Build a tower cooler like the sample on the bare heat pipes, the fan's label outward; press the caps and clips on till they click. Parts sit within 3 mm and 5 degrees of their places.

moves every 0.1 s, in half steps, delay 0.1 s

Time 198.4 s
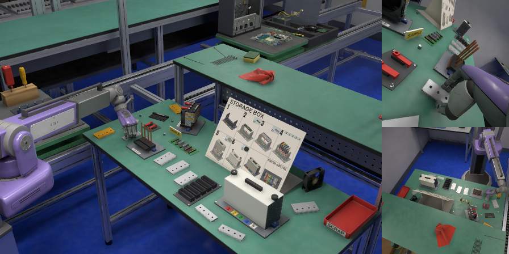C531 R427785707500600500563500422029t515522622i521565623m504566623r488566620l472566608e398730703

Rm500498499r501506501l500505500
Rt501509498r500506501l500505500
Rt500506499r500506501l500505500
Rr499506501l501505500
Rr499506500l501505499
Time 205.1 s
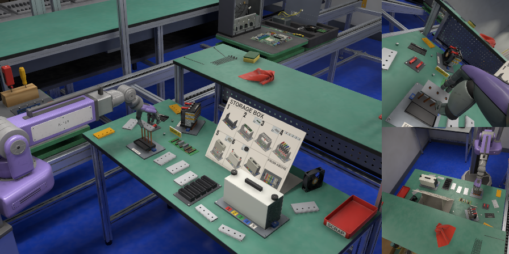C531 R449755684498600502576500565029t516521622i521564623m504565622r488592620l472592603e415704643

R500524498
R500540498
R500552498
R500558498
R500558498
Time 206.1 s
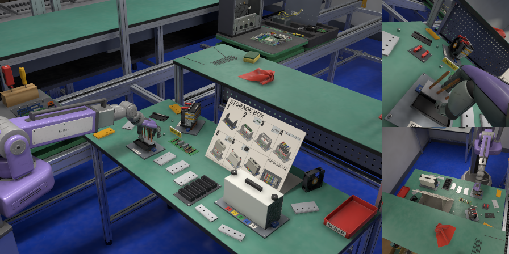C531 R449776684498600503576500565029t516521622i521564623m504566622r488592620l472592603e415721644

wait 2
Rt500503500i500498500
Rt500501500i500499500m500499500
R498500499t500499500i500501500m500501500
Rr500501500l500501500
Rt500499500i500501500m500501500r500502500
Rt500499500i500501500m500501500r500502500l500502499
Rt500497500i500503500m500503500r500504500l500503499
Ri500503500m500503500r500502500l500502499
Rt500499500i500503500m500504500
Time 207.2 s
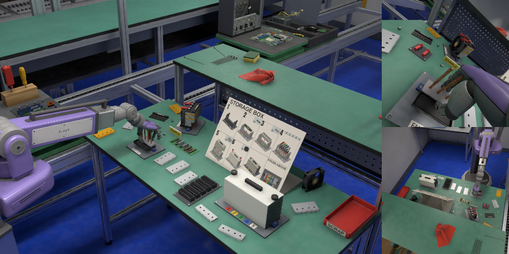C531 R449777684497600502576500565034t515519622i521567623m504568623r488595620l472594602e415721644

Ri500505500m500505500l500499501
Rt500502500i500506500r500499500l500498501
R497498497r500498500l500498501
R495492495t500502500l500498501
R497468497r500498500l500498501
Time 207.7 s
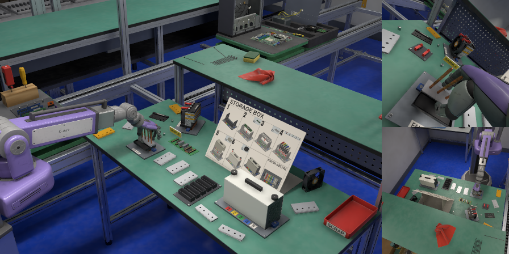C531 R449777683497600502576501565040t515519622i521575623m504574623r488594620l472593603e415721643

R499442496r500497500l500498501
R504420491l500498501
R510408483r500497500l500497501
R521404468500498498500r500497500
R529412453500496498500r500497500l500498501
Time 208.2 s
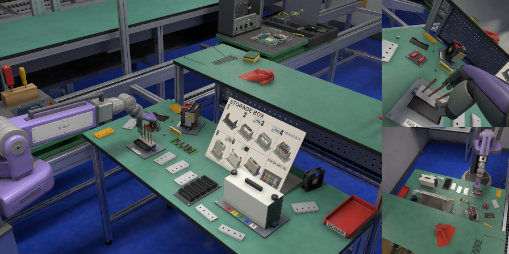C531 R450762682498600503576500565040t516520622i521575623m504574623r488591620l472590604e415709641

R543430433500496500500r500497500l500498501
R554452420500496500500r500497500l500498501
R561478408500496500500r500497500l500497501
R562496402500496500500r500497500
R565510399500496500500r500497500l500497501
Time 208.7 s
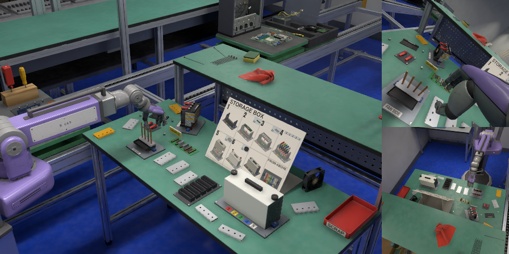C531 R462747662498600503574500568039t516520622i521575623m504574623r488586620l472586605e426697622

R565518401500496498500r500497500
R565522401500494498500l500497501
R564524401r500497500
R565522399498496499500l500497501
R564522401498496499500r500497500
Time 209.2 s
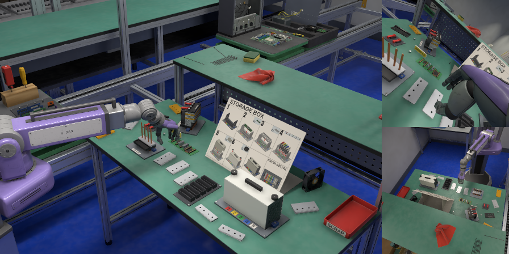C531 R476751639498600503571499571039t516520622i521575623m504574623r488582620l472582606e437701606

R563522399498496499500r500497500l500497500
R564522401498496499500r500497500l500498500
R565522401498496499500r500497500l500498500
R564522403500496500500r500497500l500498501
R564522401500496500500
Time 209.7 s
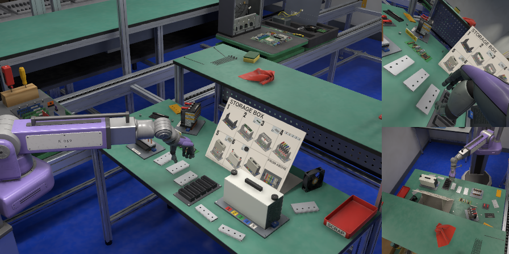C531 R494758612499600502568499574039t516520622i521575623m504574623r488577620l472578607e455707581

R564520401500494498500
R564520401
R564522401498496499500
R564522401498496499500
R564522401498496500500
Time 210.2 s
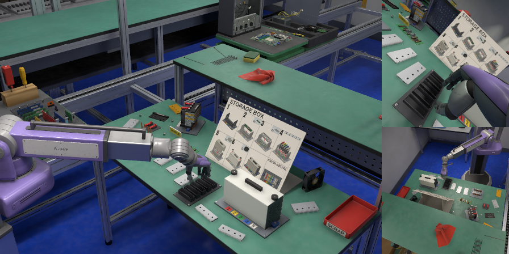C531 R508763589500600502565499576039t516520622i521575623m504574623r488576620l472577607e468711564

R564520401498496499500
R564520401500496498500
R562520404500496498500
R561522406500496500500
R558522411498496499500
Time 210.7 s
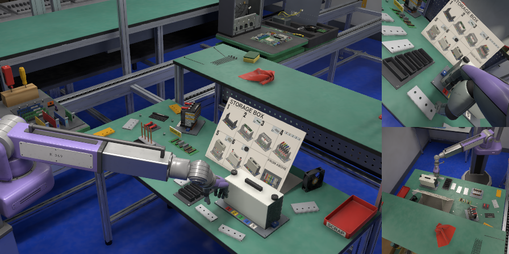C531 R526769561500600502562498579039t516520622i521575623m504574623r488576620l472577607e489717538

R555524416498496499500
R549524426498496499500
R541524436
R528520456500498500500
R516518473
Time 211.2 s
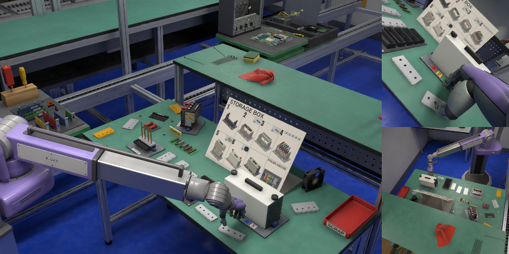C531 R538775543500600501559499581039t516520622i521575623m504574623r488576620l472577607e500722524

R505510488
hold
hold
hold
hold
R499496502
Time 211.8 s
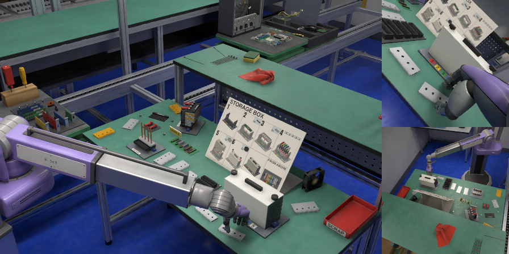C531 R540778539500600501559499581039t516520622i521575623m504574623r488576620l472577607e502724520

R497496505
hold
R499498502
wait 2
R498514500500498498500
R498528500500496498500
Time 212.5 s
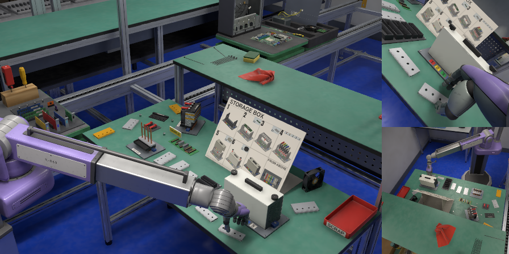C531 R540778539500600501559499581039t516520622i521575623m504574623r488576620l472577607e502724520

R498534500500496498500
R498530500500496500500
R498522500
R498518500
R498510500
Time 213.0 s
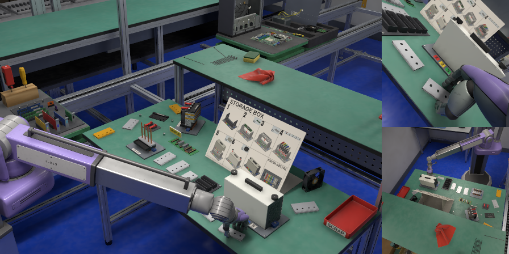C531 R540785539501600501556498583039t516520622i521575623m504574623r488576620l472577607e503731520

Rt499500500
hold
hold
Rt500501501i500493500m500497500r500495500l500496500
Rt500503501m500495500r500494500l500494500
Rr500494500
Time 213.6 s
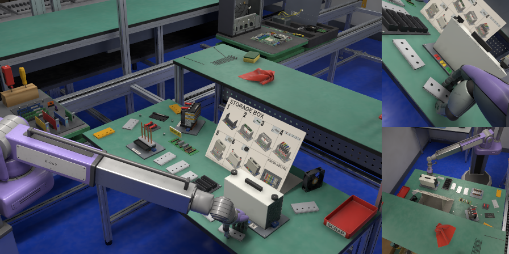C531 R539785539501600501556499583038t515521621i521573623m504574623r488575620l472575608e503731520

Rt500504500m500497500
hold
Rt500504500
hold
Rt500505500
Ri500497499m500499500
Rt500509498i500495499m500497499
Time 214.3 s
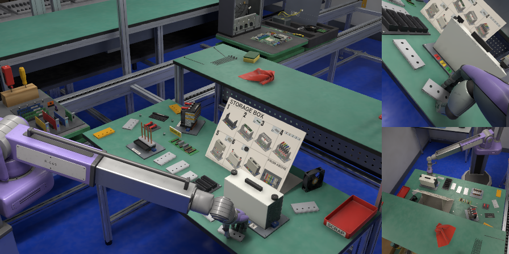C531 R539785539501600500556499583031t515522622i521568623m504569623r488569620l472571607e503731520

Rt501513497i500490498m500496499r500492500l500492500
Rm500497499
R501508504i499493499r500495499
Rm500499500r500496499
hold
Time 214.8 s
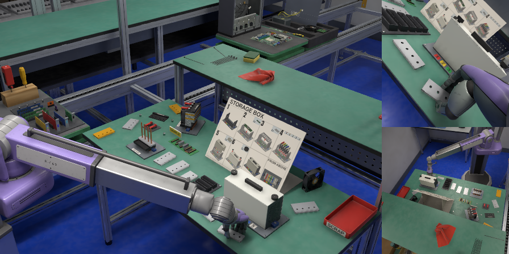C531 R539785539501600500556499583028t516522622i521565623m504566622r488564620l472563607e503731520

Rt500513497r500497499
hold
Rt500511498i500494499m500500499r500503500l500505500
Rt500507499m500501500r501506501
Rm499500500r501506501l500505500
Rm500499500r501506501l500505500
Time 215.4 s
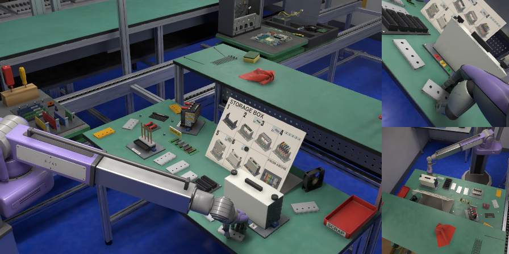C531 R539785539501600500556499583029t515522622i521565623m504567622r488569621l472568607e503731520

Ri500495499r500506501l500505500
Rr500506501l500505500
Rt500505499r500506500l500505500
Rr500506500l501505499
Rr499506500l501505499
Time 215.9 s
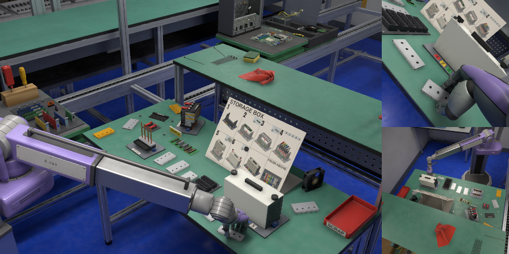C531 R540785539501600500556499583029t515521621i521564623m504566622r488579622l472576607e503731520

Rr499506500l501505499
Rt501506499r499505500l501505499
Rt501504500r500505500l501505499
Rr500504499l500505499
Rr500504499l499505499
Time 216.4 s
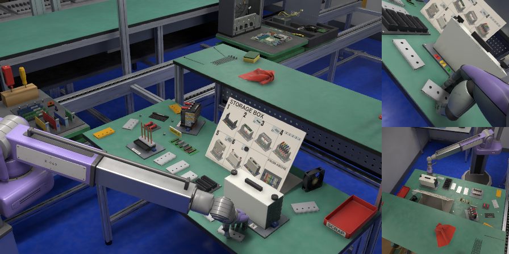C531 R540785539501600500556499583029t515521621i521564623m504566622r487586622l474583606e503731520

R499504502r500504499l499505499
R499496502r500504500l499504499
R499486502t501504500r500503500l500503499
R498476500l500503499
R498470500l499503499
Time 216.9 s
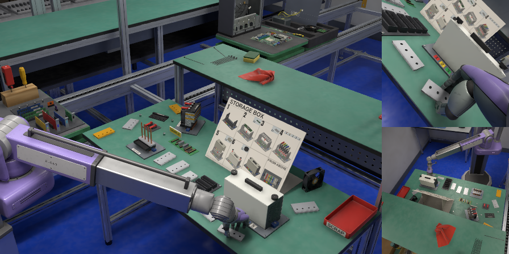C531 R540784539501600501556499583029t516521622i521564623m504566622r487592621l473590604e503730520

R500468500l499503499
R500474500
R498486500
hold
hold
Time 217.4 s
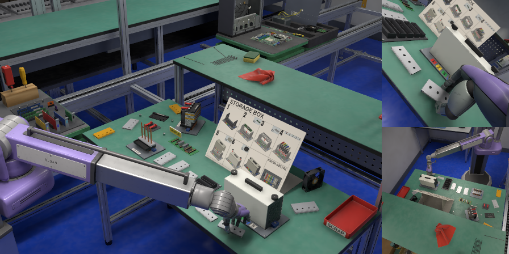C531 R540779539501600501556499583030t516520622i521564623m504566622r487592621l472593603e503725520

R497472503
R496444507
R489418515
R482410527500502500500
R472412542
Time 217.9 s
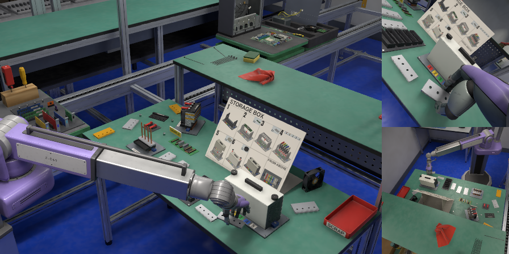C531 R538765542501600501556499583030t516520622i521564623m504566622r487592621l472593603e500713523

R461422557498504500500
R451436574
R445452584500504500500
R439468592500504500500
R436480597500506500500
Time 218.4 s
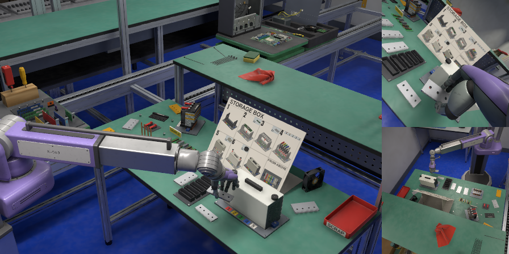C531 R528751558501600500559499581030t516520622i521564623m504566622r487592621l472593603e491701536

R435488599500506500500
R433492602500506500500
R435494599500504500500
R435494599500504500500
R435494599500504500500
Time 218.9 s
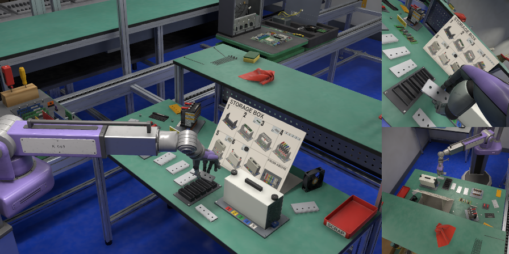C531 R512749583501600499563500578029t516520622i521564623m504566622r487592621l472593603e473698558

R433494602500506502500
R435494599500506502500
R435492599500506500500
R435492599500504500500
R435494599500504500500
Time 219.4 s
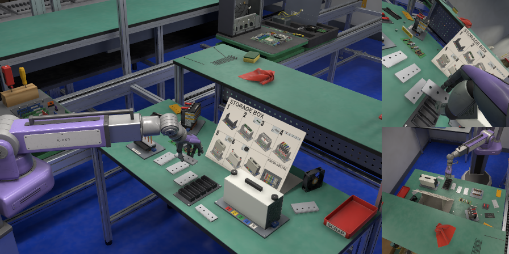C531 R496747609501600498567501575029t516520622i521564623m504566622r487592621l472593603e457697580

R435494599500504500500
R435494601500506500500
R435494599
R435494599500504500500
R435494599500506500500
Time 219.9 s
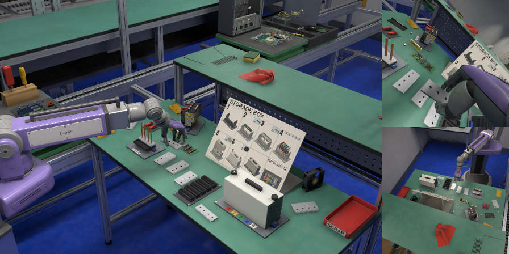C531 R478746637501600497570501572029t516520622i521564623m504566622r487592621l472593603e438696606

R436494599500506502500
R435494599500504502500
R435494595500504500500
R437496592500504500500
R440498590500504500500
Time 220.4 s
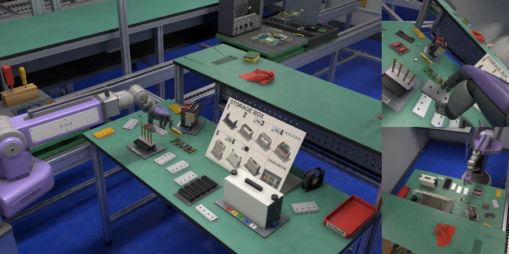C531 R463745662500600496573502568029t516520622i521564623m504566622r487592621l472593603e424695627

R447502582502504501500
R451506576502504501500
R457512565500504500500
R463518557
R474522537500502500500
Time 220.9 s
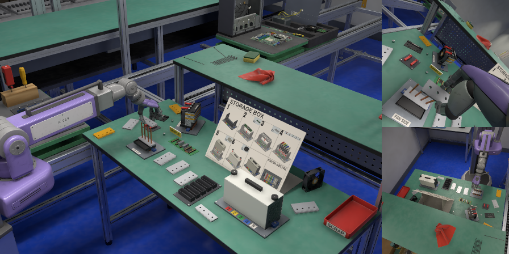C531 R452747680500600496576502565029t516520622i521564623m504566622r487592621l472593603e417696641

R487522520
R495514505
hold
R500498498
hold
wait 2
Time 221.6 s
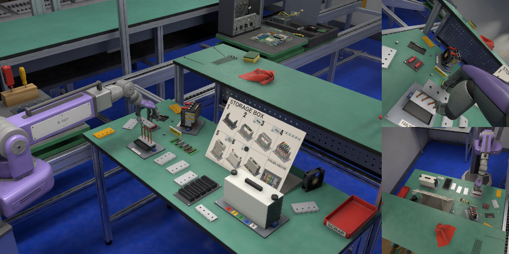C531 R449751684500600496576502565029t516520622i521564623m504566622r487592621l472593603e414699646

hold
R501500496
hold
R501498496
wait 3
R502506500
R502514501
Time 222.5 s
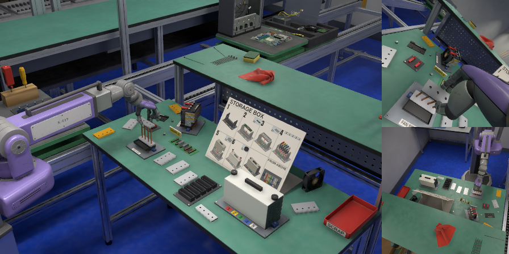C531 R449751684500600496576502565029t516520622i521564623m504566622r487592621l472593603e414700646

R502514500
R500512500
R500510498
R500510498
R500506498
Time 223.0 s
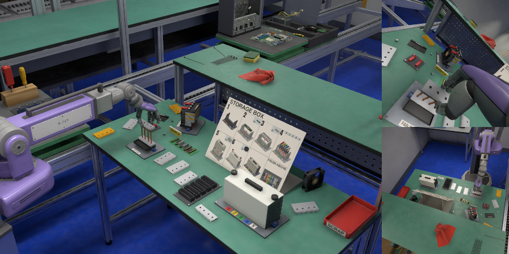C531 R450754684500600496576502565029t516520622i521564623m504566622r487592621l472593603e414703646

hold
hold
hold
R500508498
R500520498
R500536498
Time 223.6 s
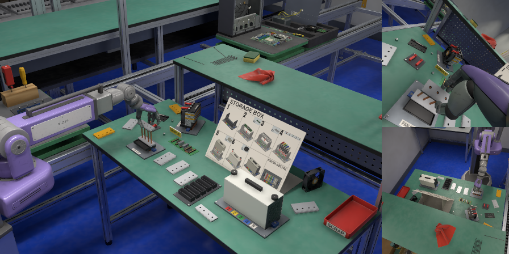C531 R450756684500600496576502565029t516520622i521564623m504566622r487592621l472593603e414704646

R500546498
R500554498
R500554500
R500550500
R500542498
